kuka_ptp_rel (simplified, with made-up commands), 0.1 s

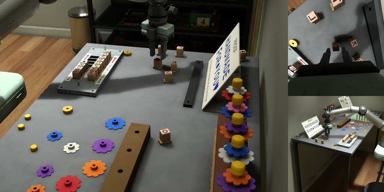R joints -23 50 2 54 -1 76 138, 656 272 58, 0 0 -100, 92 -40 0, 37. Torso joints 539. Base. Camera 925 -948 668, -22 82 -53, 97 24 -3

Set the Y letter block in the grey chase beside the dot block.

PTP_REL {A1 -0.02, A2 0.44, A3 -0.07, A4 0.82, A5 0.04, A6 -1.25, A7 -0.02}
